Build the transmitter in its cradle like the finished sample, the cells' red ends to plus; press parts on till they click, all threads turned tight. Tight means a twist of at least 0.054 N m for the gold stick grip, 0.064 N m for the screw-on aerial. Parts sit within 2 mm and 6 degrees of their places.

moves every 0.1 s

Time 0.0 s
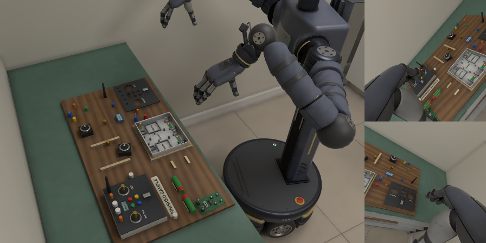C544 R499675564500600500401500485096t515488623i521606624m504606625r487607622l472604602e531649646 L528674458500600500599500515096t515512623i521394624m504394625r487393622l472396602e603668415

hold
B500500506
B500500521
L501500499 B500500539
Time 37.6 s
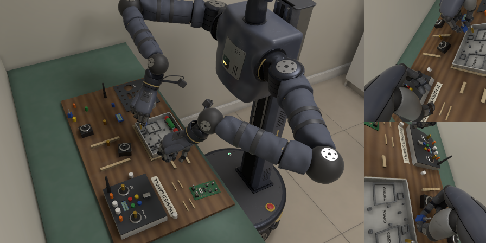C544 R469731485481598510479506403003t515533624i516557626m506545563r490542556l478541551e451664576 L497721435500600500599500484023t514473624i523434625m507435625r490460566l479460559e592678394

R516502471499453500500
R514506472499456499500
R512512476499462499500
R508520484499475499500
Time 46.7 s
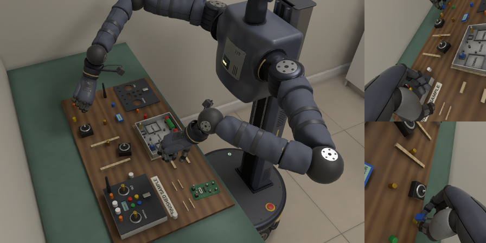C544 R410735509457588517503521402002t515535624i516559625m507545563r490541557l479541551e453663595 L497721435500600500599500484023t514473624i523434625m507435625r490460566l479460559e592678394

R559500483500487499500r500501499e501493500
R559500483500487499500
R559500482500487500500
R559501483500487499500
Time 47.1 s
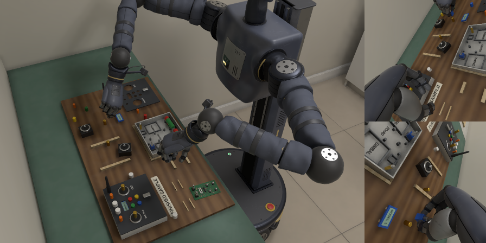C544 R436735501454588509522521405002t515535624i516559625m507545563r490542556l479542551e453661594 L497722435500600500599500484023t514473624i523434625m507435625r490460566l479460559e592678394

R559501483500487499500e498496484
R556500484500487500500e497497482
R551501485500489500500e497500480
R537510489500492499500
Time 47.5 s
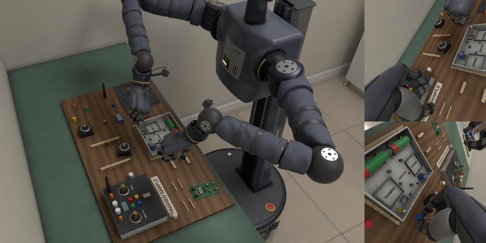C544 R460736494453588500540521411002t515535624i516559625m507545563r490542556l479542551e452660587 L497721435500600500599500484023t514473624i523434625m507435625r490460566l479460559e592678394

R520518495500495499500
R507513498
R502505500
hold
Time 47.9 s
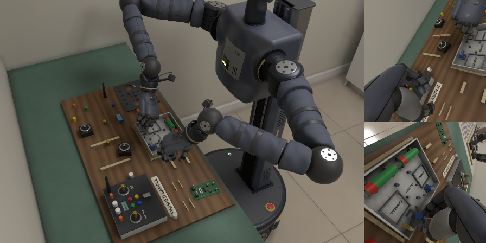C544 R466741492454589498544521412002t515535624i516559625m507545563r490542556l479542551e452664584 L497722435500600500599500484023t514473624i523434625m507435625r490460566l479460559e592678394

hold
R499503499504500496500
R498506499507500492500
R497506498508500490500
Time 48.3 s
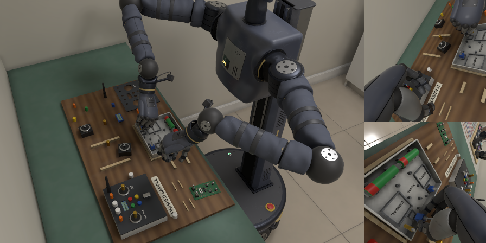C544 R466742492459591503545523414002t515535624i516559625m507545563r490542556l479542551e451663581 L497721435500600500599500484023t514473624i523434625m507435625r490460566l479460559e592678394

R497506497508500490500
R498506498506499493500
R499507499504500495500
R499505498
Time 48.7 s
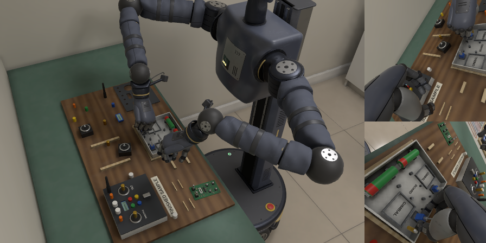C544 R465745491470595511548525416002t515535624i516559625m507545563r490542556l479542551e451664577 L497722435500600500599500484023t514473624i523434625m507435625r490460566l479460559e592678394

R499502497500500500500
R499501499495500503500
R501501502491500505500e500500514
R502502504490500505500
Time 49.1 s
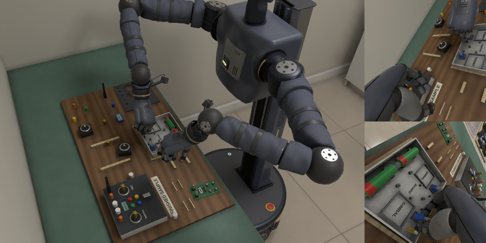C544 R465746491467594506547522414002t515535624i516558625m507545563r490542556l479542551e451664579 L497722435500600500599500484023t514473624i523434625m507435625r490460566l479460559e592678394

R502503504490500505500
R502504504491500505500
R502504503493500504500
R501502502496500502500
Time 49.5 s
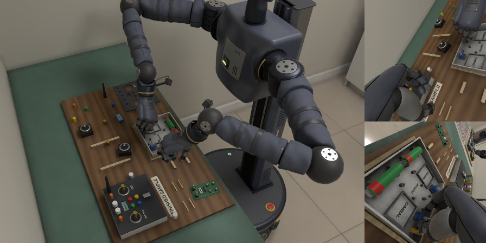C544 R465747492460592493546513412002t515535624i516559625m507545563r490542556l479542551e451668586 L497722435500600500599500484023t514473624i523434625m507435625r490460566l479460559e592678394

hold
Rt503512497r500501499
hold
hold
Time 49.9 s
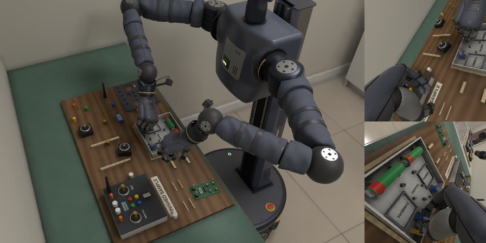C544 R466747492460591492546513412002t516534624i516558625m507545563r490543556l479542551e451669587 L497722435500600500599500484023t514473624i523434625m507435625r490460566l479460559e592678394

Lt500504501i500494502m499503498
Lt500516502i498481503m498515486
Lt501529501i497468501m499523467
Lt501534498i493468497m501518456
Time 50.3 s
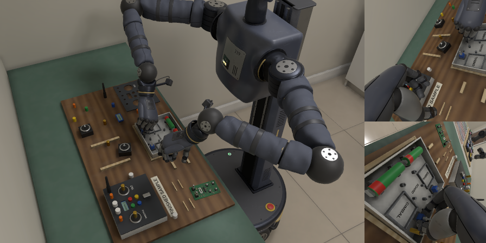C544 R466747492460591492546513412002t516534624i516558625m507545563r490543556l479542551e451669587 L497722435500600500599500484039t514487627i522416628m505450610r490460566l479460559e592678394

Lt501525496i494479495m501507468
Lt500513497i495491497m501501485
Lm500500495
Lm500499496
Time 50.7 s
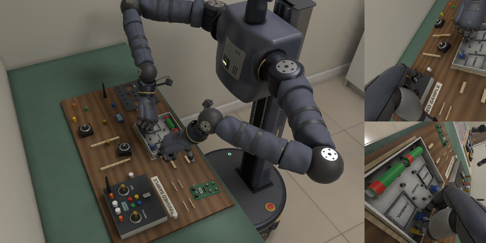C544 R466747492460591492546513412002t516534624i516558625m507545563r490543556l479542551e451669587 L497722435500600500599500484070t515512623i515396624m506458578r490460566l479460559e592678394

hold
Rt501508498i502491497 L501500500500497500500t500494501i500506501
Rt500502499i500498499 L504503498499489500500t500489501i500512501
Rt500499500i500501500 L508506497498479500500t500487501i500512501
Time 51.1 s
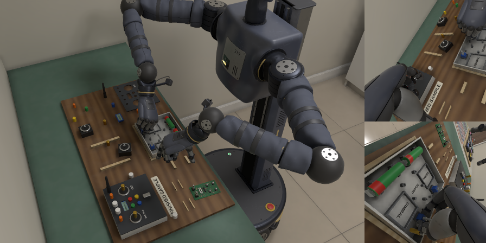C544 R466747492460591492546513412003t516534624i516559625m507545563r490543556l479542551e451669587 L498722435500600499600500491062t515506624i515402625m506456575r490460566l479460559e592678394

Rt500498500i499502500 L513509495498468499500t500489498i500513493
Rt500497500i500502500 L515510494497459499500t500489492i500513486
Ri500502500 L515510493496456499500t501487483i501512483
R499496500 L515511493497455499500t500490485i501510489
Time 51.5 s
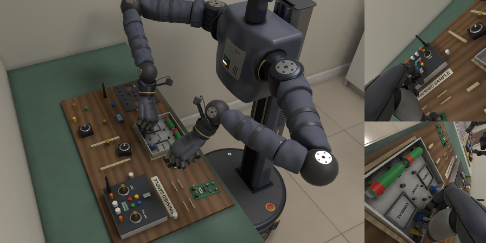C544 R466747492460591492546513412006t516532624i516561625m507545563r490543556l479542551e451669587 L504726432502600496589500545037t516490617i516420612m506456575r490460566l479460559e588681394

R500484500 L515511493497455498500t500489489i501510495e463511501
R498474504500502499500 L516512493497455496500t500491496i500503499e458510504
R492473514500509496500m500500502r500499502l500499501e505480518 L515511493498456496500t501497499i501504500e461502504
R485475526500516493500m500500504r500497503l501497503 L515511494499457496500t501497500i500502500e465480503
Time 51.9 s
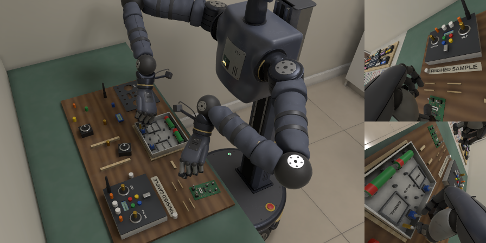C544 R464738495462592495541512409008t516531624i516562626m507545563r490543556l479541551e453663591 L511731429508600497541499591022t516479607i517427608m506456575r490460566l479460559e572684395

R479474538500524490500m500499504r500498506l500498505 L515510493499457495500e468463503
R473473547499529488500m499499507r500499504 L515509492499457495500t500497500e474468504
R471474551498531487500m499500504r500500503l500500502 L514509492499462496500t500499499i501503499m500500499
R472474552497532487500t499500500m499501504r500500502l500501503 L512511494500470497500i500501500
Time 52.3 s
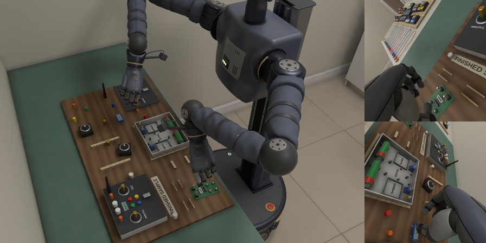C544 R453727514478598505503506400007t516531624i516562626m506544570r490540561l478539556e460660613 L517736426513599503481500598019t517477607i517430608m506456574r490460566l479460559e563673396

R472474551495531487500m500500502r500500502 L507515496500482498500i500499500
R473476549494529488500m500500502r500500502 L503515498500493499500
R477480542495524491500m500500502r500500502l500500501 L501509500500498499500i500499500m500500501
R484486530496518494500m500500502r500500502
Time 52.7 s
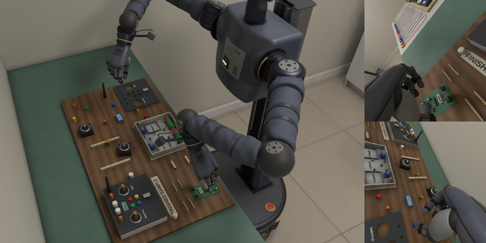C544 R443717535498600502461501408008t515531624i516562626m506544572r490540564l478540558e474664633 L519741425515599505465500594019t517477606i517429608m506456574r490460566l479460559e562676396

R492493514498509498500r500500502e510503509 Le493476502
R498498503l501499501e503499503
R500499500500500500500
R500500500
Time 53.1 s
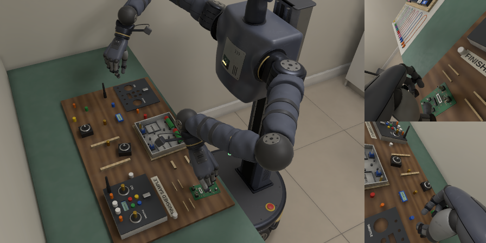C544 R441715539500600500454500411008t515531624i516562626m506544574r490540566l479539559e477664636 L519741425515599505465500594019t517477606i517429608m506456575r490460566l479460559e560669397

hold
L500500500
hold
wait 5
L500508500e497500501
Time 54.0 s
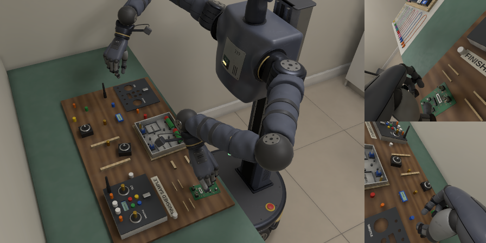C544 R441715539500600500454500411008t515531624i516562626m506544574r490540566l479539559e477664636 L519742425515599505465500594019t517477606i517429608m506456575r490460566l479460559e560670397

L501517500e494499502
L501522500e493501502
L500522500
L500519501
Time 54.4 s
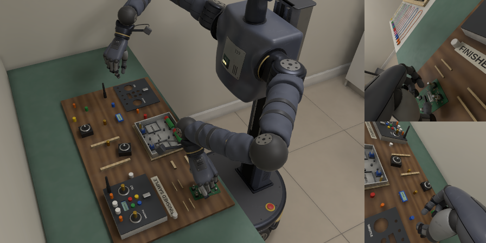C544 R441715538500600500454500411008t515531624i516562626m506544574r490540566l479539559e477664636 L520751425515599505465500594019t517477606i517429608m506456575r490460566l479460559e557671398

L500515500t500496500i500504500
L500509500i500505500
hold
Lt501497500i500498501
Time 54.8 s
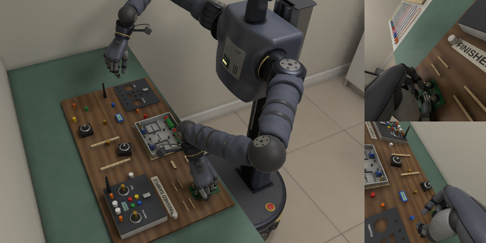C544 R441715539500600500454500411008t515531624i516562626m506544574r490540566l479539559e477664636 L520753425515599505465501594015t517474606i517433607m506456575r490460566l479460559e556673398

Lt500501500i500500501m500500499
Lt500498499i500503500m500500497r500500498l500500498
Lr500500497
Lm500500497l500500497
Lt500497500i500503500m500500497r500500497
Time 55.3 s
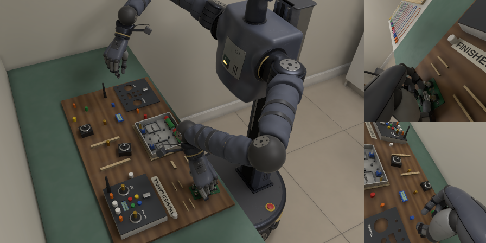C544 R441715539500600500454500411008t515531624i516562626m506544574r490540566l479539559e477664636 L519754425515599505465501594012t517473605i518435606m506457572r490460563l479460557e556673398

Li500502500m500500497l500500498
L500499500t501497500m500500497r500499498l500499498
L500489500i500502501
L498476502t501497499i500503500r500499499
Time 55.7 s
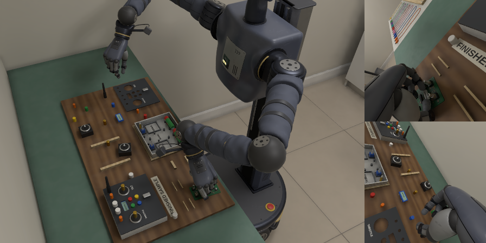C544 R441715538500600500454500411008t515531624i516562626m506544574r490540566l479539559e477664636 L519752425515599505465500594009t517470605i518437606m506456568r490459561l478460555e556672398

L493466511501499500500t500496499i500503499m500499498r499499498l500500499e493479504
L485464521t500498501i500502501m500500507r500501505l500502505e475465514
L475475534500498499500t500497502i500503502m500500507r500501506e458469523
L479490528t500497502e466487519
